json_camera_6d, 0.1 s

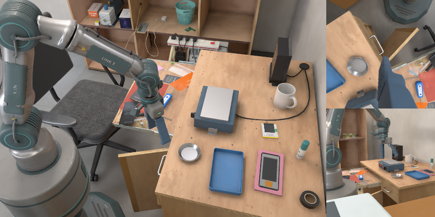R -38 65 1114, 5 69 72, -49 -61 62, 90. Camera 1115, -6 -69 -72
{"arm": {"position": [-0.038, 0.065, 1.114], "rotation": [-0.870, 0.386, -0.306, -0.490, -0.612, 0.621], "gripper": 0.090}}

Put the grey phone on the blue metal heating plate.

{"arm": {"position": [-0.036, 0.079, 1.128], "rotation": [-0.870, 0.387, -0.305, -0.489, -0.612, 0.622], "gripper": 0.090}}
